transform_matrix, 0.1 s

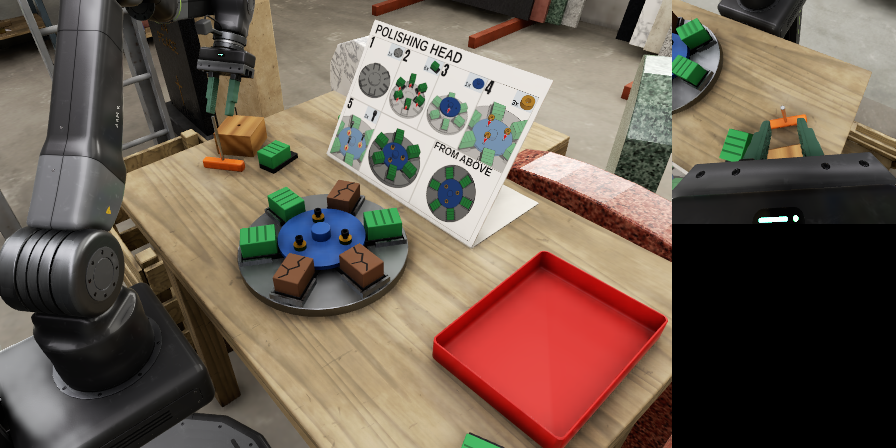R 466 323 131, -50 -31 -81, -52 85 0, 35. Base. Camera 67 -642 631, 44 63 -64, 79 -61 -6
matrix: -0.689 -0.520 -0.504 0.466 -0.419 0.854 -0.308 0.323 0.591 0.000 -0.807 0.131; gripper: 0.035
base: 0.000 0.000 0.000

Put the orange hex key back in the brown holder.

matrix: -0.638 -0.586 -0.500 0.465 -0.460 0.811 -0.362 0.326 0.617 -0.001 -0.787 0.106
